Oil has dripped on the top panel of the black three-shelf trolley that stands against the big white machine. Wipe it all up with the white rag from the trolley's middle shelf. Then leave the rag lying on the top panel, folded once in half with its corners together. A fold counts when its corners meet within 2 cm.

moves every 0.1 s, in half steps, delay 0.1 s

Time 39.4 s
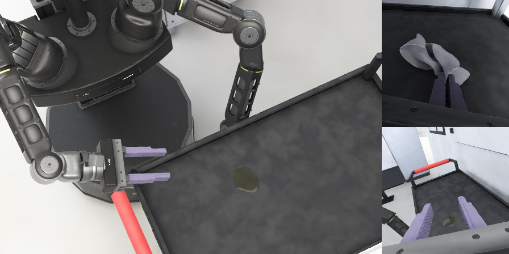C567 R469841372592538515516500401049e370796436 L520999390513558420401506488004e522890492

hold
hold
hold
hold
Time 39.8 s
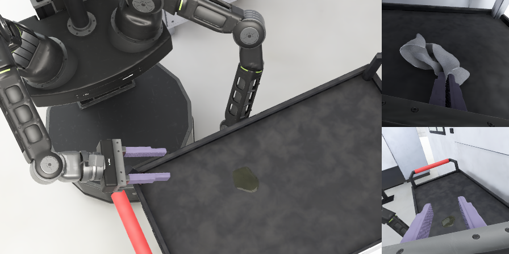C567 R469841372592538515516500401049e370796436 L520999390513558420401506488004e522890492

hold
hold
hold
hold
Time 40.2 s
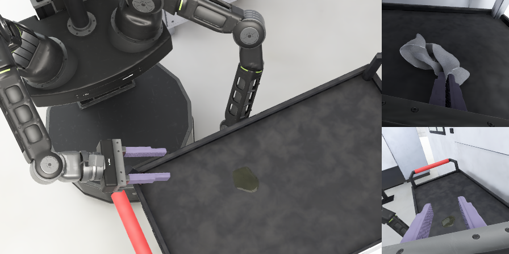C567 R469841372592538515516500401049e370796436 L520999390513558420401506488004e522890492

hold
hold
hold
hold
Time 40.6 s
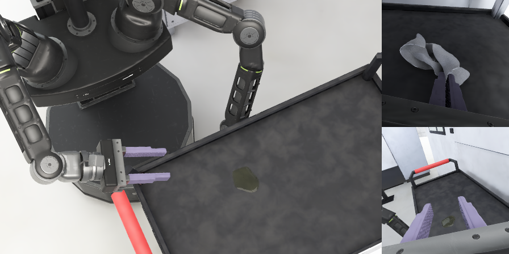C567 R469841372592538515516500401049e370796436 L520999390513558420401506488004e522890492

hold
hold
hold
hold
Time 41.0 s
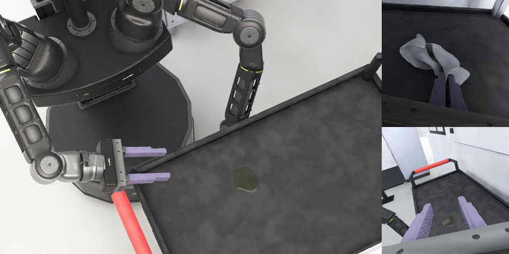C567 R469841372592538515516500401049e370796436 L520999390513558420401506488004e522890492

hold
hold
hold
hold
